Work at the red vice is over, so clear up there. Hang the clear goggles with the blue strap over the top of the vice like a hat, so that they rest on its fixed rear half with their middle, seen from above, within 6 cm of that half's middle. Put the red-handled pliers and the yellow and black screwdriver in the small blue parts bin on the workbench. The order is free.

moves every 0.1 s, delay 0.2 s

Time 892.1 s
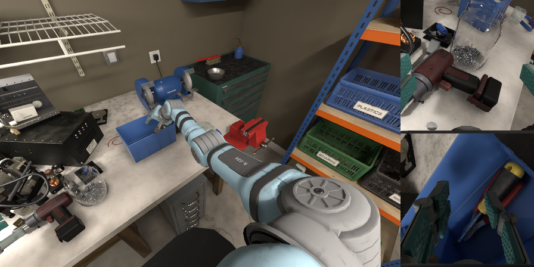C543 R446626406446569548579561502044e508585327 L372623290538529588591470470120e402601210

R506473497502497498500
R517479493504491496500
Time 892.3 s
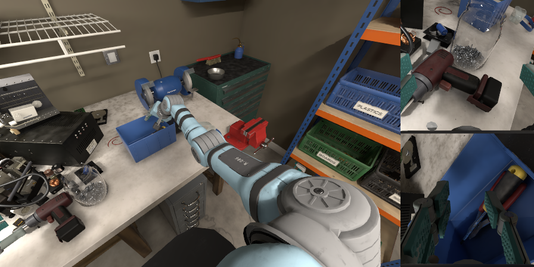C543 R446620406446569549579561502044e508585327 L372623290538529588591470470120e402601210

R529486488506485494500
R540492483508479491500
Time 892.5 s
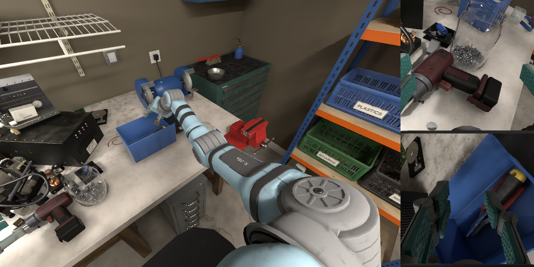C543 R448615406446569548580560505044e509586327 L372623290538529588591470470120e402601210

R544496481509477490500
R546500480510475489500
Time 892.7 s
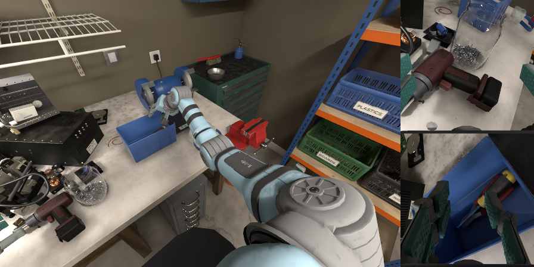C543 R455612403444569545582555518044e515590327 L372623290538529588591470470120e403601211

R544503480510476489497
R543508481509476489500
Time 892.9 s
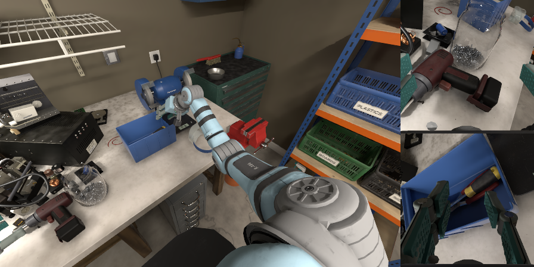C543 R464611398442570541581547536044e523595327 L372623290538529588591470470120e402601210

R543514481508477489496
R542519482508478489500
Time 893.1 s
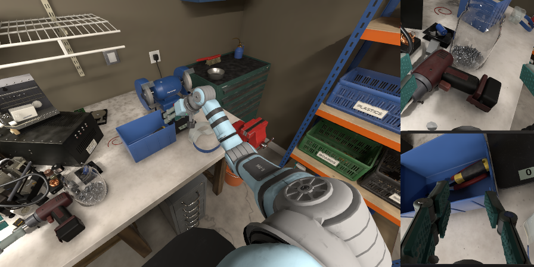C543 R473612394441571537577537552041e533598327 L372623290538529588591470470120e402601210

R541523482508478490500
R541527482508478490500
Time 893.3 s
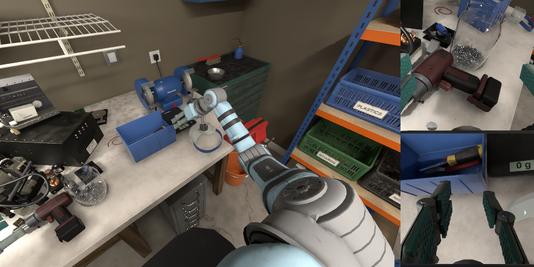C543 R482615390441574533570527566039e543599326 L372623290538529588591470470120e402601210

R541528482508478490496
R540528482508479490500
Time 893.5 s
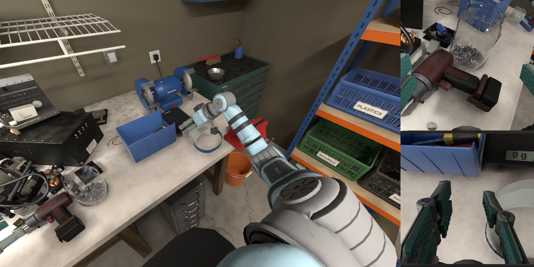C543 R491620386441576528560518578039e553599324 L372623290538529588591470470120e402601210

R538527483508480491500
R525517489505487494500
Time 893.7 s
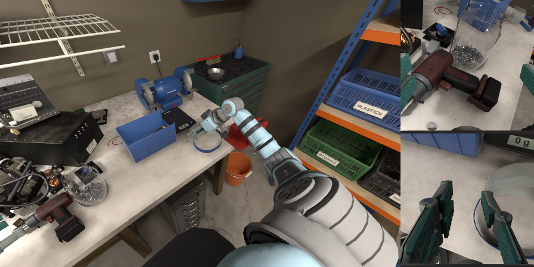C543 R499626383443578525549509587035e562598322 L372623290538529588591470470120e402601210

R510507495
hold
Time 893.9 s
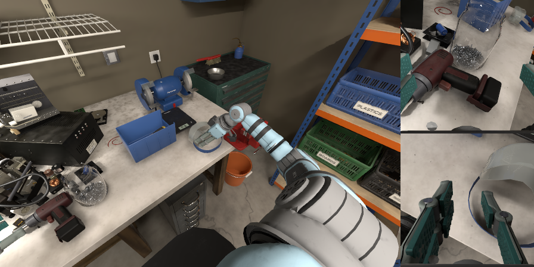C543 R506631380444580522538501593035e571597319 L372623290538529588591470470120e402601210

hold
R494516502500501499500
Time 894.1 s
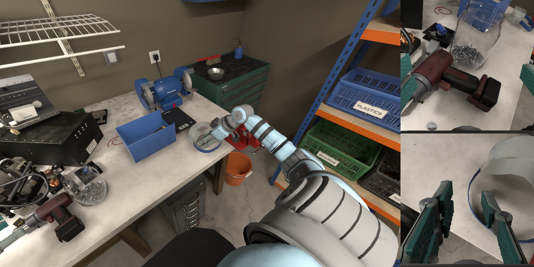C543 R507632379445580521536500593035e573596318 L372623290538529588591470470120e402601210

R489531505500502500500
R489532505
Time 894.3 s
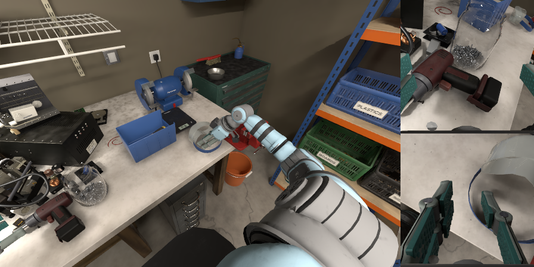C543 R507632379445581521536500593035e573596318 L372623290538529588591470471120e402601210

R492526503
R493521502
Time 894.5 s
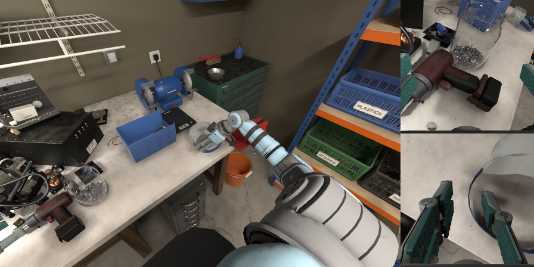C543 R504640381445581521537501593035e568600318 L372623290538529588591470471120e402601210

R494517502
R497510501
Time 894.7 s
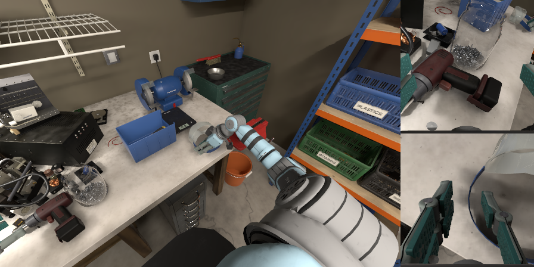C543 R503645381445581521537501593035e565603316 L372623290538529588591470471120e402601210

hold
R501500500500501499500
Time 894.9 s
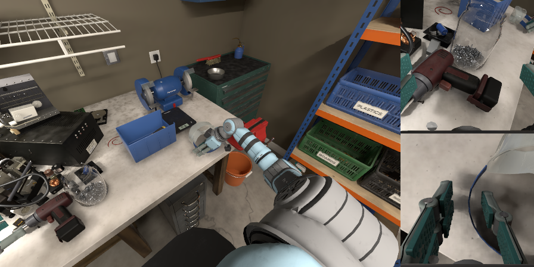C543 R501648381445581521537501593035e562605316 L372623290538529588591470471120e402601210

R501500500500501499465
hold
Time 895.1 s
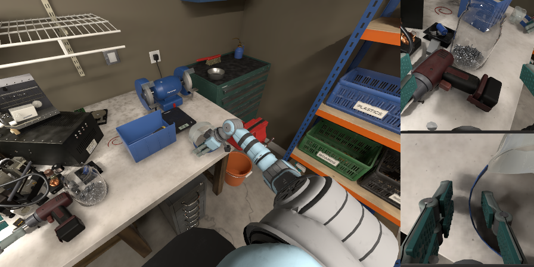C543 R501649381445581522537500593035e561605316 L372623290538529588591470471120e402601210

hold
hold
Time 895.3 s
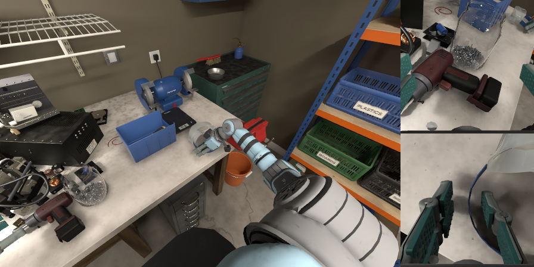C543 R501649381446581522538500592032e561605316 L372623290538529588591470470120e402601210

hold
hold
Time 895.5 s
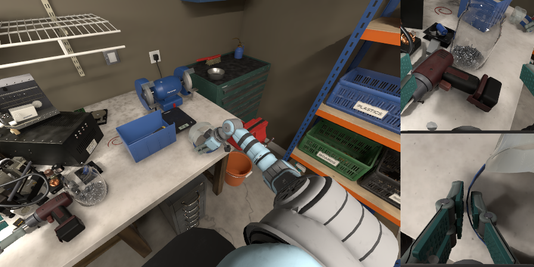C543 R501649381446581522538500592005e561605316 L372623290538529588591470470120e402601210

hold
hold
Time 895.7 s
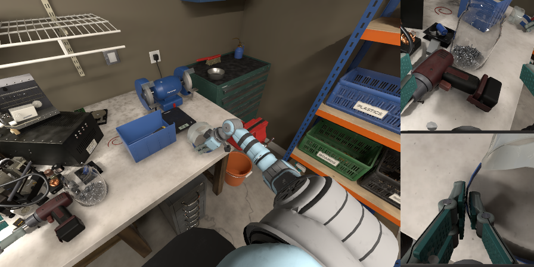C543 R501649381446581522538500592005e561605316 L372623290538529588591470470120e402601210

R499489502500503500500
R498480504501509500500
R496483508501518500500
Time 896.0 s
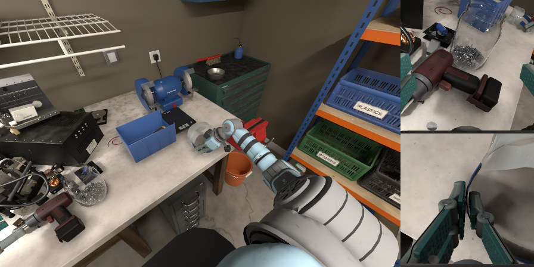C543 R501649381446581522538500592004e561605316 L372623290538529588591470470120e402601210

R493490512500527501500
R492494515500531501500
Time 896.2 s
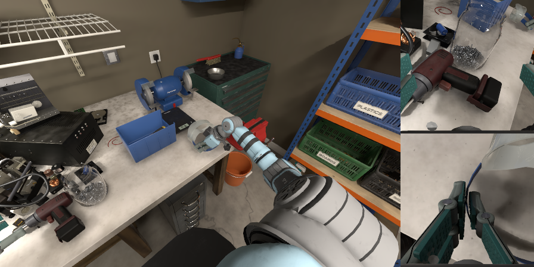C543 R501645382448581525544500590004e562605316 L372623290538529588591470470120e402601210

R492494516501533500500
R492495515501533500500
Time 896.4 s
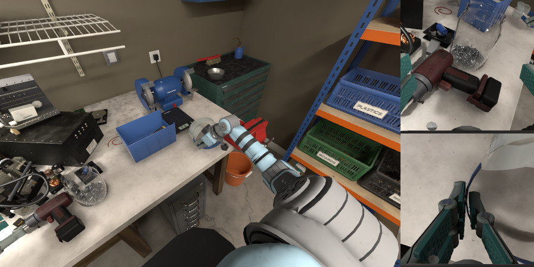C543 R500643385453581534560500580004e560606316 L372623290538529588591470470120e402601210

R492495515501533500500
R492494514500533500500
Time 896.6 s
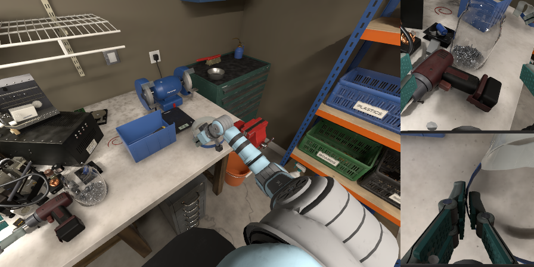C543 R498642388462581544577501564004e554609315 L372623290538529588591470471120e402601210

R493494514500533500500
R493494513501533499500
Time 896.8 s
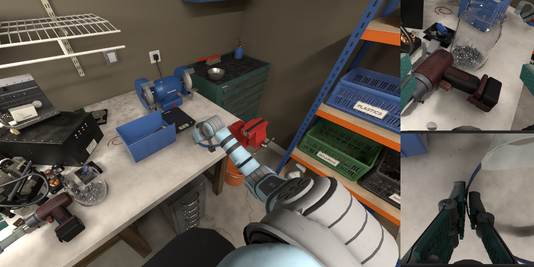C543 R497641391473581552590501544004e546610314 L372623290538529588591470471120e402601210

R493495513501533499500
R492495513501533499500
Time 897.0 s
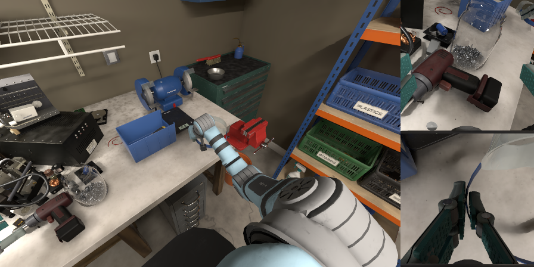C543 R495639395487581556598501521004e536610315 L372623290538529588591470471120e402601210

R492496512500531499500
R493502510500527500500
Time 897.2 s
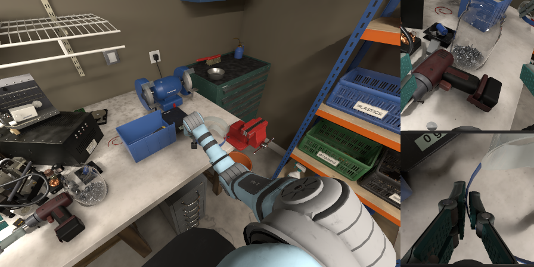C543 R494639398501581558600501497004e526608316 L372623290538529588591470471120e402601210

R494510508501522500500
R496517504501512500500
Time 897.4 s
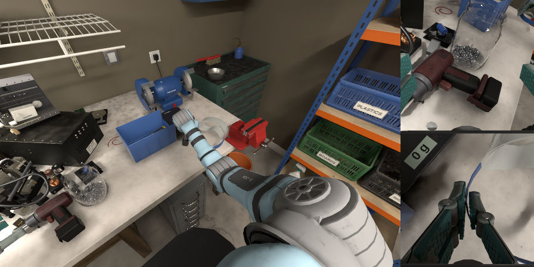C543 R493638400515582556596500474004e517602319 L372623290538529588591470471120e402601210

R498521500
R499520499
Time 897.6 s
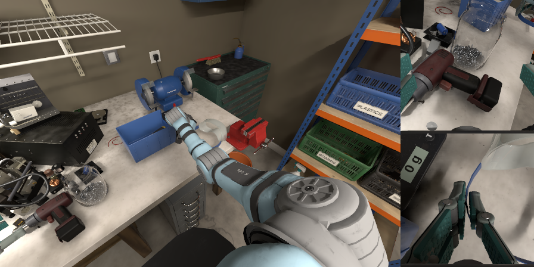C543 R492640402525581553590500457004e510595321 L372623290538529588591470471120e402601210

R500517499500499500529
R500509499
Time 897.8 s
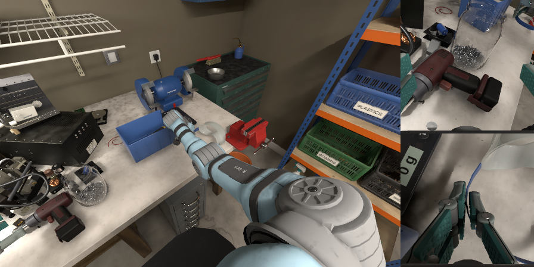C543 R491644403527581552589500454004e509593322 L372623290538529588591470471120e402601210

R500504499
hold
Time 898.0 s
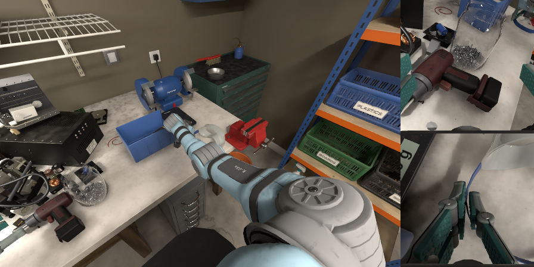C543 R491648403526581553589501455007e508593322 L372623290538529588591470471120e402601210

hold
hold
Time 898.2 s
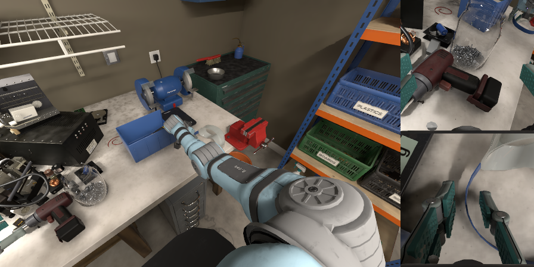C543 R491649403526581553589500455036e508593322 L372623290538529588591470471120e402601210

R500487500
R501475499
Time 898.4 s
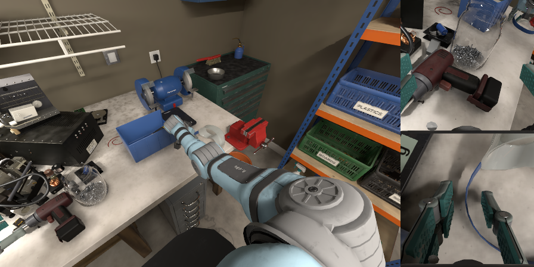C543 R491649403526581552589500455035e508593322 L372623290538529588591470470120e402601210

R502473497500496500500
R504478494500491500500
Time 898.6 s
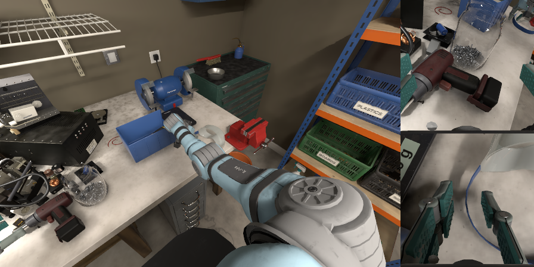C543 R491645402526581553589501455035e508593322 L372623290538529588591470470120e402601210

R507485488500483499500
R510491483500476499500
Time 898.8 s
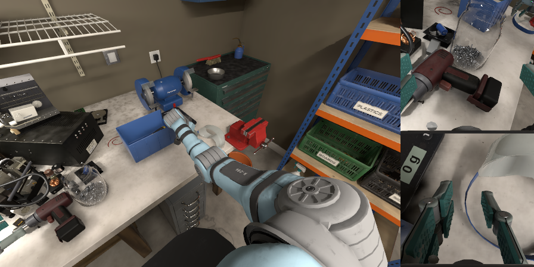C543 R492640402523581554591501459035e510596321 L372623290538529588591470470120e402601210

R512495480500472499500
R513496479499470499500
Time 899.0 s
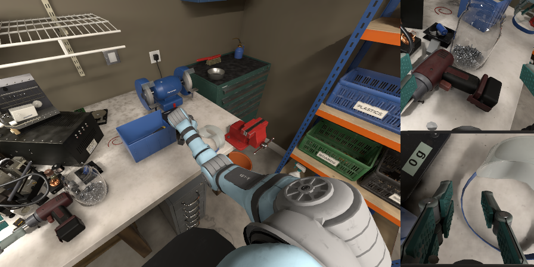C543 R493637399516581557596501472035e515602318 L372623290538529588591470470120e402601210

R512497479499470499500
R511497479499470500500
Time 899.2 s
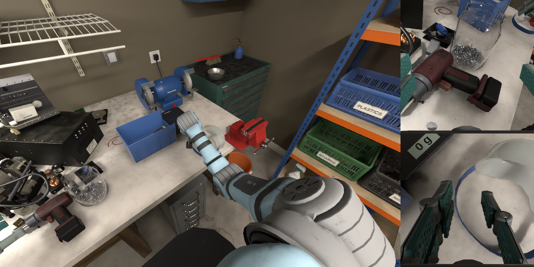C543 R495636394503581559600501493035e524608315 L372623290539529588591470470120e402601211

R511497479499469500500
R512497477499468500500
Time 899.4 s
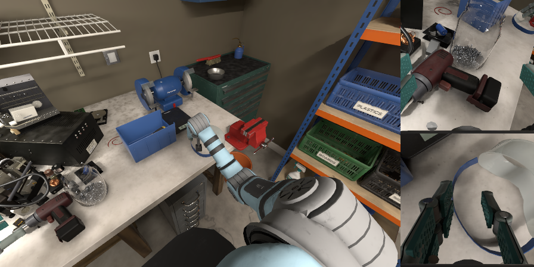C543 R498635390491581559599500514035e535612313 L372623290538529588591470470120e402601211

R512496477499468500500
R511496477499468500500
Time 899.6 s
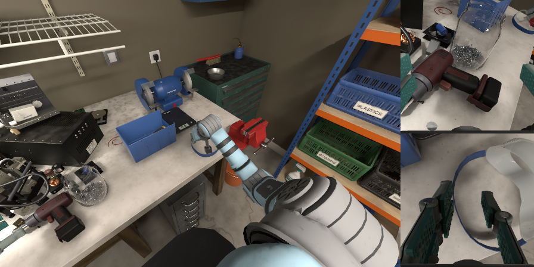C543 R500634385479580555593500536035e546612313 L372623290538529588591470470120e402601210

R511496477499469500500
R511496477499470500500
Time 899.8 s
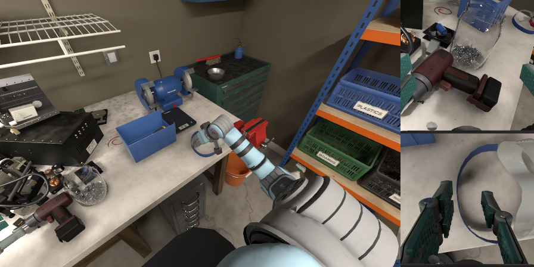C543 R502633380467580550583499556035e559609313 L372623290538529588591470470120e402601210

R507497486499481500500
R503498494499492501500
